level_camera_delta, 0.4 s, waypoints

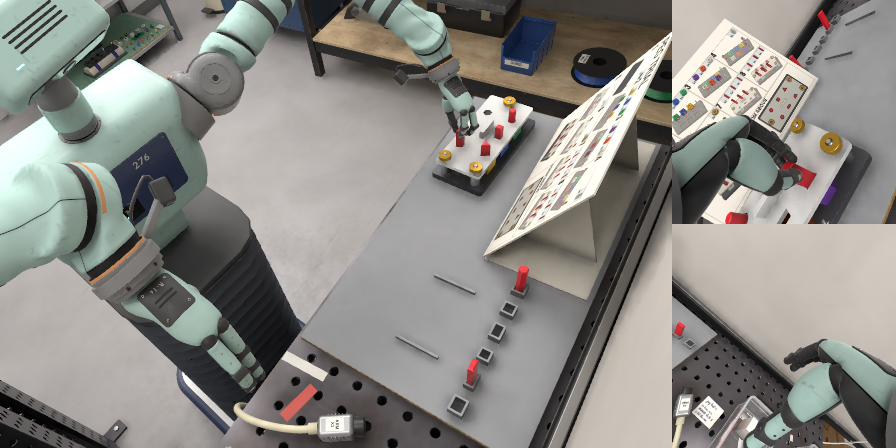R -201 463 223, 0 100 0, 76 0 -65, 81, tips 13 -10 103, 18 89 104, 3 89 105. L 128 759 816, 3 100 -5, -57 6 82, 7, tips 13 -29 104, 18 -48 105, 3 -49 105. Base. Camera 866, -14 78 62, 98 18 0

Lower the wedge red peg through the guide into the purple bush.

R500500500 L500513499500500500493t501497500i499501500m500502499 B500500500
